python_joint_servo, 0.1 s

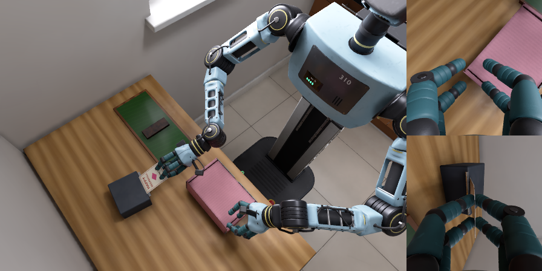R joints 32 32 -57 96 -21 -62 78, 626 -178 118, 90 -16 -40, 39 -7 92, 0, tips 18 -5 131, 19 6 132, -19 6 130, -19 -6 130. L joints 34 34 -37 103 54 -74 81, 546 105 146, 38 -44 -82, -76 -65 0, 22, tips 18 19 132, 19 -19 131, -19 -19 131, -19 19 131. Torso joints 783. Base. Camera 776 160 1079, -32 -33 -89, -77 64 4
right.servo_j([0.554, 0.555, -0.989, 1.670, -0.360, -1.080, 1.361])
right.gripper.move(0.000)
right.move_thumb(0.018, -0.005, 0.131)
right.move_index(0.019, 0.006, 0.132)
right.move_middle(-0.019, 0.006, 0.130)
right.move_ring(-0.019, -0.006, 0.130)
left.servo_j([0.598, 0.593, -0.649, 1.793, 0.937, -1.284, 1.416])
left.gripper.move(0.022)
left.move_thumb(0.018, 0.019, 0.132)
left.move_index(0.019, -0.019, 0.131)
left.move_middle(-0.019, -0.019, 0.131)
left.move_ring(-0.019, 0.019, 0.131)
torso.move(0.783)
base.move(0.000, 0.000, 0.000)

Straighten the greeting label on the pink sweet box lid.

right.servo_j([0.527, 0.584, -1.012, 1.921, -0.307, -1.266, 1.280])
right.move_thumb(0.018, 0.003, 0.126)
right.move_index(0.019, -0.008, 0.124)
right.move_middle(-0.019, -0.004, 0.125)
right.move_ring(-0.019, 0.004, 0.125)
left.servo_j([0.598, 0.593, -0.649, 1.794, 0.936, -1.284, 1.416])
left.move_thumb(0.018, 0.018, 0.132)
left.move_ring(-0.019, 0.018, 0.131)
